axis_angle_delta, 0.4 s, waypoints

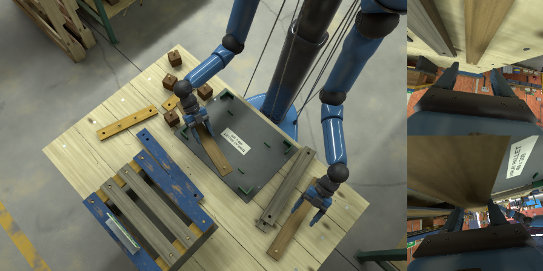R 546 -79 125, 28 72 -64, -93 37 0, 53. L 562 422 82, 76 0 -65, -1 100 -1, 73. Base. Camera 944 223 1328, -31 -24 -92, -61 79 0

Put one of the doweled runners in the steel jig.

right position: 1.0 8.0 -4.0; rotation: 0.01 -0.03 1.00 13.0; gripper: 4.3
left position: -0.1 0.1 0.0
base: 0.0 0.0 0.0
